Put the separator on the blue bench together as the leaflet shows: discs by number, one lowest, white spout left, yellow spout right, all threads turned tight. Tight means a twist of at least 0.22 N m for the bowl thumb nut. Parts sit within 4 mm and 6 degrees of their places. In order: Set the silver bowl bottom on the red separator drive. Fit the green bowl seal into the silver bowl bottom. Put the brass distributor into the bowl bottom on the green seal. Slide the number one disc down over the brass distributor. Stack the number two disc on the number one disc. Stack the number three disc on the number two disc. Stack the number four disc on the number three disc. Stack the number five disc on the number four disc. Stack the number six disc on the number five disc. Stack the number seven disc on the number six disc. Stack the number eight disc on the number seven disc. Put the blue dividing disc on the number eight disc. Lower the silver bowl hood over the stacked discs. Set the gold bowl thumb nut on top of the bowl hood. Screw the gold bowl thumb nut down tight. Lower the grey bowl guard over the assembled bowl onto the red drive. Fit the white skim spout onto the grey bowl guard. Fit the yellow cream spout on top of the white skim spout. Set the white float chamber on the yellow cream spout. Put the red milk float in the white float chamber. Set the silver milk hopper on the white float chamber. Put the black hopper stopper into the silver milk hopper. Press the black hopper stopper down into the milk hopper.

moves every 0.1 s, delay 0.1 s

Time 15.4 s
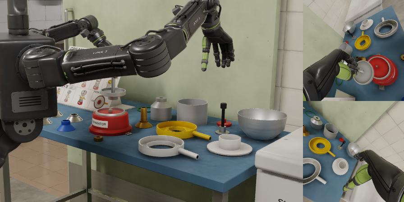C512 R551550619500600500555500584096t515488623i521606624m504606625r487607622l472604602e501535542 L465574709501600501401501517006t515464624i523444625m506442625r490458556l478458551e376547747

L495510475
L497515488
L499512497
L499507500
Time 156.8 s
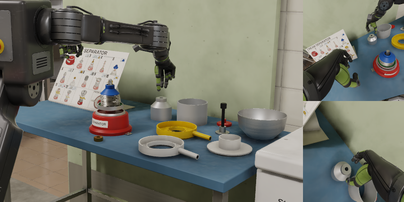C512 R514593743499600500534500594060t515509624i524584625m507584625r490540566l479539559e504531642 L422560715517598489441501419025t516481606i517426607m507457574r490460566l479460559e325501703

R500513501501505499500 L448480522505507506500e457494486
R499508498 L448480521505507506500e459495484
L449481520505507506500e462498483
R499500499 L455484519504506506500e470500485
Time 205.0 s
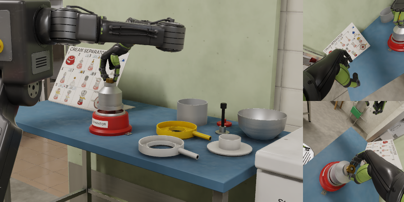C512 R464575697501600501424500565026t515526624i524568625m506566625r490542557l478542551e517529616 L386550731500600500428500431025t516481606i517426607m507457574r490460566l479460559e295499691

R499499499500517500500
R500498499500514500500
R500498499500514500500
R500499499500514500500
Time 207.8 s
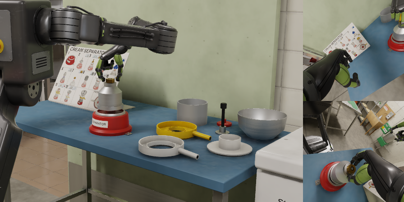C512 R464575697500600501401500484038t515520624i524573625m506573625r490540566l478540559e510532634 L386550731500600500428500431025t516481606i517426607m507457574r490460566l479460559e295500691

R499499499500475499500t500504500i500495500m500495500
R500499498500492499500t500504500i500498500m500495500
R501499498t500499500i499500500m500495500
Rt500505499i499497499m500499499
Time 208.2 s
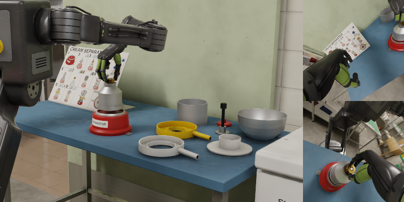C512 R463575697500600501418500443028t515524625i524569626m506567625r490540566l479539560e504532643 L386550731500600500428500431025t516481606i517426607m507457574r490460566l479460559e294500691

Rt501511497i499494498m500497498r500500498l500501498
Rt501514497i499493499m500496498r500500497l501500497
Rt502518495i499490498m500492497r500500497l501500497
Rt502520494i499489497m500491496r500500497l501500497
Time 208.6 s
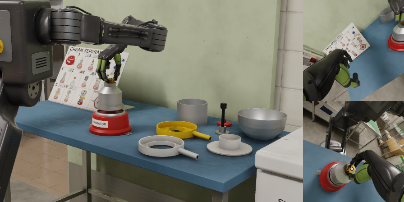C512 R463575697500600501418500443027t515526624i524568625m506567625r490540564l479539558e503532643 L386550731500600500428500431025t516481606i517426607m507457574r490460566l479460559e294500691

R500499498501510500500t502520494i499488497r500500497
R501499499501523500500t502521494i498488497m500490497r500500497l500500498e512499483
R501499499500531500500t503523493i498488497m499489497r500500497l500500498
R501499499500532500500t504525492i498486496m499488496l500500498
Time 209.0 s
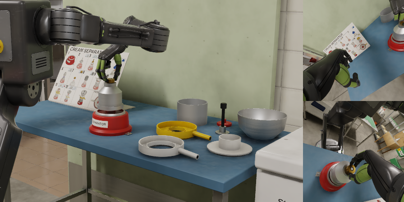C512 R463575697500600501410500457026t514526624i525567625m506566625r490540561l479539555e506532640 L386550731500600500428500431025t516481606i517426607m507457574r490460566l479460559e294500691

R501499499501532500500t504528490i498485495m499487494r500501497l500501498
R501499499501533500500
R501499499500533500500m500487495l500501499e513494473
R501499499500533500500r499501499l500501499
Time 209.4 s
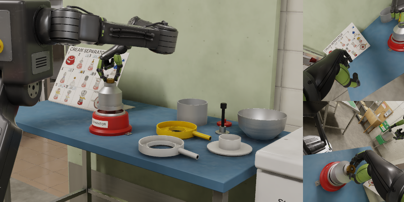C512 R463575697500600501400500505025t514527624i525567625m505566625r491541557l479540552e512532629 L386550731500600500428500431025t516481606i517426607m507457574r490460566l479460559e294500691

R500499499501533500500
R500499499501533500500
R501499499500532500500t505527491i497485496r500502499l500501499
R501499499500532500500
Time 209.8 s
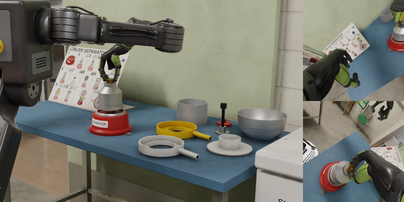C512 R464575697501600501414500551025t514527624i525567625m506566625r490542557l478541551e516530618 L386550731500600500428500431025t516481606i517426607m507457574r490460566l479460559e295500691

R500499499500533500500
R500499499500532500500
R500499499500532500500
R500499499500533500500
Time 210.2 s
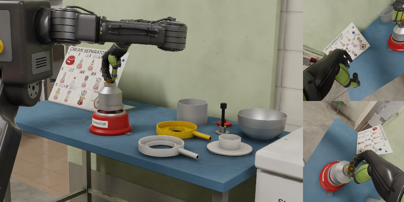C512 R464575697501600501448500585025t516527624i525568626m506566625r490543556l478542550e518528613 L386550731500600500428500431025t516481606i517426607m507457574r490460566l479460559e295500691

R500499499500533500500
R500499499500532500500
R500499499500532500500e494501519
R500499499500533500500
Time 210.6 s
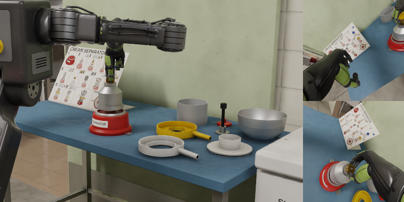C512 R464575697500600501494499600025t516527624i525568626m506566625r490543556l478542550e517529615 L386550731500600500428500431025t516481606i517426607m507457574r490460566l479460559e295500691

R500499499501533500500
R499499499500532500500t502527490i497484495
R499499499500532500500
R500499499500532499500t501525492i497486496m500489496e485502532
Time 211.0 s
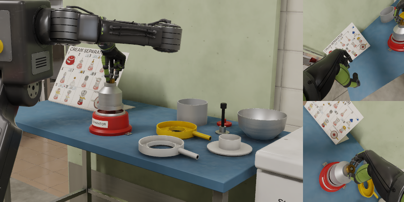C512 R464575696500600501542499591025t516527624i525567626m506566625r490543556l478542550e514531625 L386550731500600500428500431025t516481606i517426607m507457574r490460566l479460559e295500691

R500498499500523499500t501512497i499494498m500495498
R500498499500510500500t501500500i500501500m500501500
Rt501498500i500503500m500502500
Rt501496500i500504500m500504500
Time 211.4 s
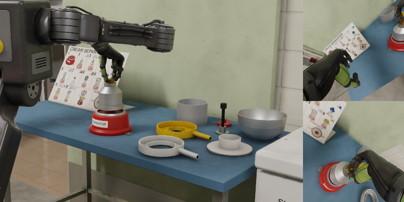C512 R464575697501600501569499573027t515525624i525568625m506567625r490543556l478542550e510532634 L386550731500600500428500431025t516481606i517426607m507457574r490460566l479460559e295500691

R500499499t501494500i500506500m500507500r500499502l500499501
Rt500495500i500504500r500498506l501498505
Rt499498500i499502500m500503500r500499504l500498504
Ri499500500r500497504l501499506
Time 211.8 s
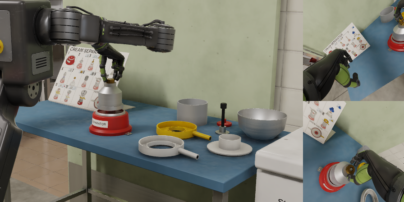C512 R464575696500600501569499573039t516519625i525574626m506573625r490542558l478541552e510531634 L386550731500600500428500431025t516481606i517426607m507457574r490460566l479460559e295500691

R500499499499483500500r500498504
R500499499499461500500l501499504
R501499498500449500500r500500502l500500502
R501499498501446500500r500500502l500500501e516491456
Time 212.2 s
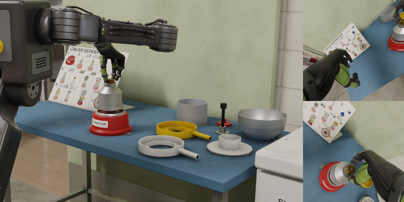C512 R464575697501600500547500588040t515519624i524574626m506574625r490539564l479539558e513531627 L386550731500600500428500431025t516481606i517426607m507457574r490460566l479460559e295500691

R500499499501449500500e511487467
R500499501500454501500r500501501
R499499501500458501500
R499498500501460501500
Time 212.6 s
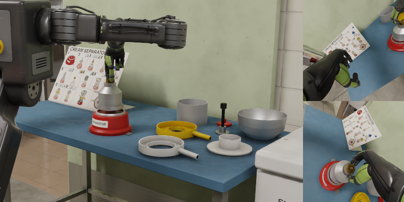C512 R464575696501600500473500596040t515519624i524574626m506574625r490540566l479539559e518526614 L386550731500600500428500431025t516481606i517426607m507457574r490460566l479460559e295500691

R500498500501460500500
R500499500500459500500
R499499499500456500500e494502522
R498499499500453500500
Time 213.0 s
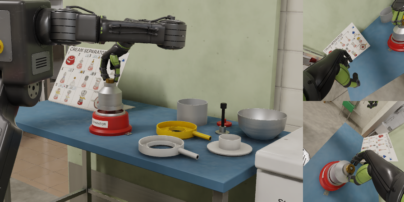C512 R464575697501600501423500564040t515519624i524574626m506574625r490540566l479539559e517527616 L386550731500600500428500431025t516481606i517426607m507457574r490460566l479460559e295500691

R498498500500449500500
R498499499500446500500e481504543
R498499499500445500500
R499499499500446500500t500504500i500496500m500496500
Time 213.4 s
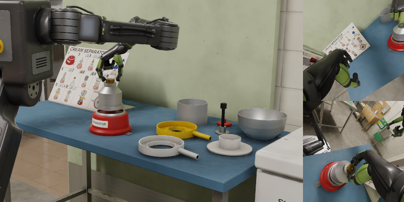C512 R464575697500600501400500494040t515519624i524574626m506574625r490540566l479539559e511529631 L386550731500600500428500431025t516481606i517426607m507457574r490460566l479460559e295500691

R499499498500463500500t500505500i500495500m500495500
R499499498500485499500t500505500i500494500m500495500
R501499498t500505500i500494500m500495500
Rt500499500i500494500m500495500
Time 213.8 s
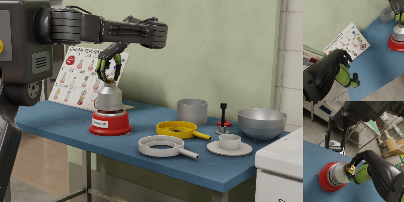C512 R463575697499600501417500444031t515523625i524569626m506569625r490540566l479539559e504529643 L386550731500600500428500431025t516481606i517426607m507457574r490460566l479460559e294500691

Rt500503499i500498499m500499499
Rt501515497i499494498m500495498r500500498l500500499
Rt502526493i498490497m500491496r500500497l500500497
Rt503529490i498486496m500487495r500500497l501500497
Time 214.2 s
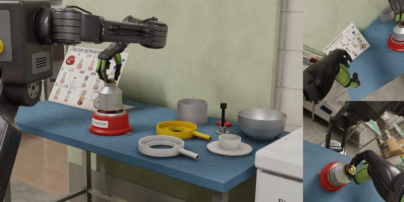C512 R463575697500600501417501444028t515524624i524567625m506567625r490540565l479539559e504529643 L386550731500600500428500431025t516481606i517426607m507457574r490460566l479460559e294500691

Ri498485496r500500497
Ri498483495m500485494r500500497l501501498
Rr500500497l500500498
Rr500500497l500500498
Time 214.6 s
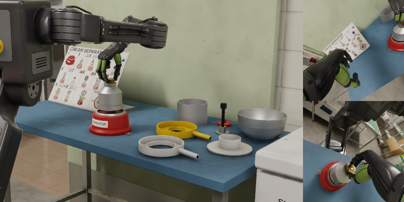C512 R463575697500600501417501444026t515527624i524568626m506567625r490540561l479540556e504529643 L386550731500600500428500431025t516481606i517426607m507457574r490460566l479460559e294500691

Rr500501497l500500498
hold
R500499499500504500500i498484495r499501498l500501498e501496500
R499499499500517500500
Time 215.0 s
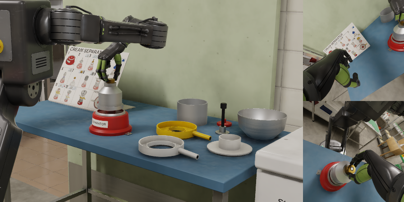C512 R463575697500600501417501444026t515526624i524567626m506567625r491541558l479540553e504529643 L386550731500600500428500431025t516481606i517426607m507457574r490460566l479460559e294500691

R499498499500527500500
R500498499501531500500r500501499l500501499
R500498499501532500500
R500498499500532500500t505528490r500502499e514496473
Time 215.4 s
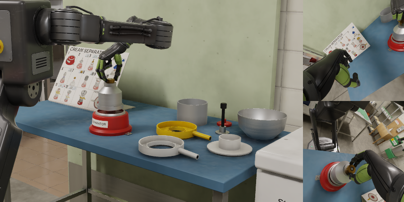C512 R463575697501600501403501475025t514526624i525566625m506567625r490541557l478541552e509529636 L386550731500600500428500431025t516481606i517426607m507457574r490460566l479460559e294500691

R500498499500532500500
R500498499501532500500
R500498499501532500500t506528490i496485495
R500498499500533500500
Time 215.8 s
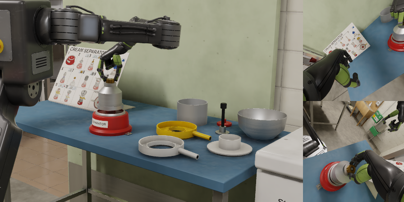C512 R463575697501600501403501523025t514526624i525566625m506567625r490543556l478542551e515528624 L386550731500600500428500431025t516481606i517426607m507457574r490460566l479460559e294500691

R500498499500533500500
R500498499501532500500
R500498499501532500500
R500498499500532501500e503492490
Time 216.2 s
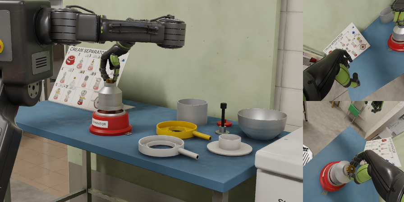C512 R464575697501600501425500566025t515526624i524567625m506567625r490543556l478542551e518526615 L386550731500600500428500431025t516481606i517426607m507457574r490460566l479460559e295500691

R500498499500533501500
R500498499500533500500
R500498499500529500500
R500498500500521500500
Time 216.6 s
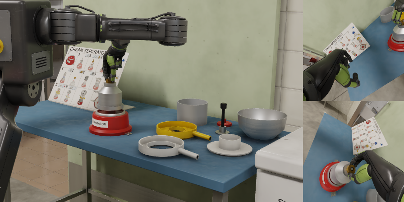C512 R464575697500600501465499594025t514526624i524567625m506567625r490543556l478542551e518524612 L386550731500600500428500431025t516481606i517426607m507457574r490460566l479460559e295500691

R500498500500515500500t508528490
R500499499500494500500
hold
hold
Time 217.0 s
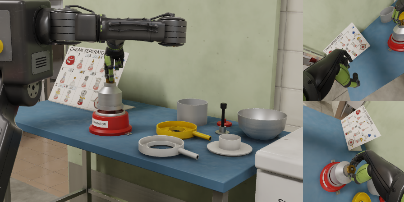C512 R463575697500600501479499598025t514526624i524566625m506567625r490543556l478542551e518525613 L386550731500600500428500431025t516481606i517426607m507457574r490460566l479460559e295500691

hold
hold
R500498499500505500500t506532488i497483494m499485494
R500498499500511500500t506533487i497482494m499484493
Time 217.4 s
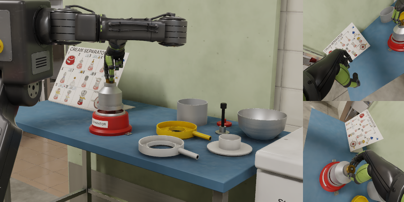C512 R464575697500600501476499597025t516526624i524566625m506566625r490543556l478542551e518525613 L386550731500600500428500431025t516481606i517426607m507457574r490460566l479460559e295500691

R500498500501513500500t507533487
R500498500501513499500
R500498499500513499500
R501498499500513500500
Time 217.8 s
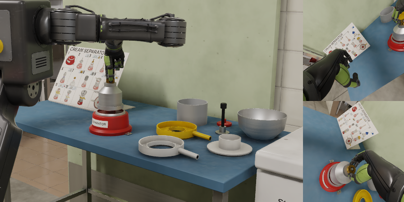C512 R463575697501600501494499600024t513527624i524566625m506567625r490543556l478542551e518525615 L386550731500600500428500431025t516481606i517426607m507457574r490460566l479460559e295500691

R501498499500510500500
R501498499500507500500t510533487
R501498499500505500500
R501498499500505500500
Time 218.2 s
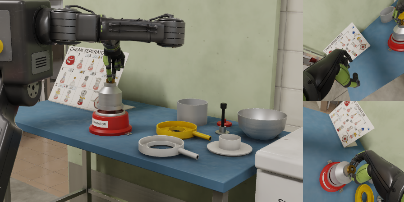C512 R463575697500600501506499600024t513526624i524565625m506567625r490543556l478542551e517526617 L386550731500600500428500431025t516481606i517426607m507457574r490460566l479460559e295500691

R501498499500505500500t512533487
R501498499500505500500
hold
hold
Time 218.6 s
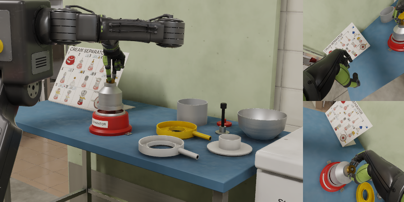C512 R463575697500600501512499599024t514526624i524565625m506567625r490543556l478542551e517526618 L386550731500600500428500431025t516481606i517426607m507457574r490460566l479460559e295500691

R501498499500489499500t508526491i497487496m500487495
R501498499500478499500t503509498i499496499m500496499
R501498499500477500500t499499500i500501500m500501500e503494489
R500498499500481500500t497499500
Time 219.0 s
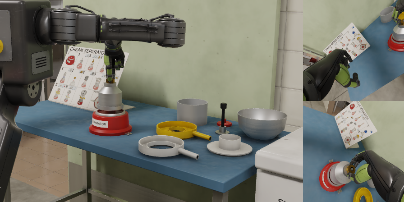C512 R464575697501600501492500600026t517526624i524567626m506567625r490543556l478542551e517526616 L386550731500600500428500431025t516481606i517426607m507457574r490460566l479460559e295500691

R499498499501489500500t496498500i500502500m500503500
Rt498496500i500503500m500505500
Rt499492500i499509500m500510500r500499502l500500503
Rt500494500i499507500m500506500r500498506l500499504
